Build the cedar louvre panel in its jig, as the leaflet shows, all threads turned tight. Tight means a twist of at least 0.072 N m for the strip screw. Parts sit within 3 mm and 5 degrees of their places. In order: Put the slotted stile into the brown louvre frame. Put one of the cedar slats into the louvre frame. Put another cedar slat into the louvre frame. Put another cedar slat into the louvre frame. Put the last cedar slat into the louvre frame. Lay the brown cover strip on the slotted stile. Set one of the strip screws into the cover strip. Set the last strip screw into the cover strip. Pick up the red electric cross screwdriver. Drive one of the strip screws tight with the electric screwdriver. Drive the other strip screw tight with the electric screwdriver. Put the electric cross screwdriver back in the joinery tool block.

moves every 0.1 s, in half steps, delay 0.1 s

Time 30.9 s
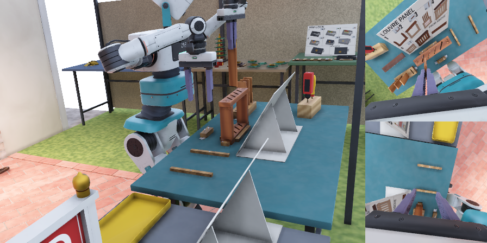C519 R509584555501600501410500544065e439537533 L551550644500600501420501440006e568502713

L471496402498528500500
L473498404498528500500e468496410
L474502409498526500500
L482512430498520500500
L490526461498512500500
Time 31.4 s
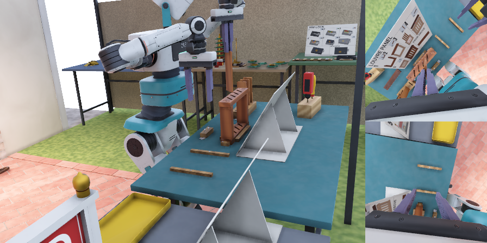C519 R509584555500600501410500544065e439537533 L543550615500600501407500465006e561501687

L498524486
L500512498
hold
hold
hold
hold
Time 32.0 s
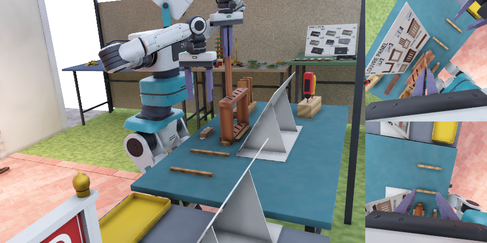C519 R509584555500600501410500544065e439537533 L542554612500600500405500468006e560504683

L502508500
L502518500500500502500
L502528500
L500536500
L500554500
